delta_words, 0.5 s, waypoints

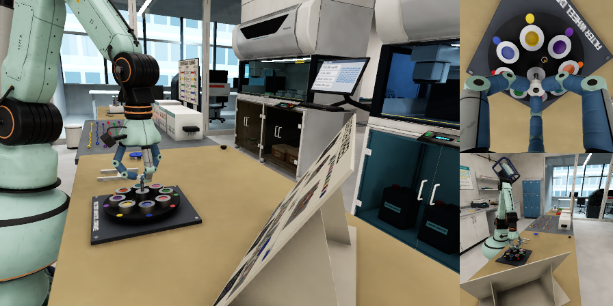R -203 245 607, 0 100 0, -58 0 82, 19, tips 0 -18 132, 15 8 132, -15 8 132. Base. Camera 328, 1 27 96, 100 -4 0

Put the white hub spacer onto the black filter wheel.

R down 12 close 15t500504498i493497496m506498497 B500500500
